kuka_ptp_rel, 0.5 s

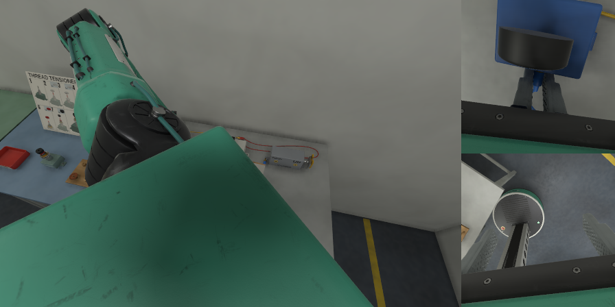R joints -25 132 34 114 -54 78 -139, 486 -310 595, 0 0 -100, 0 -100 0, 110. L joints 52 90 -126 90 -129 22 -99, 176 711 47, -2 22 -97, 68 -71 -17, 13. Torso joints 917. Base. Head 57 56. Camera 90 59 846, 31 47 -83, 84 -54 0

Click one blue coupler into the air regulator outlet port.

R: PTP_REL {A1 -0.06, A2 0.04, A3 0.01, A4 -0.07, A5 0.01, A6 0.00, A7 -0.04}
L: PTP_REL {A1 0.04, A2 -0.19, A3 0.10, A4 -0.49, A5 1.09, A6 -0.10, A7 -1.05}
L: GRIP(0.2)
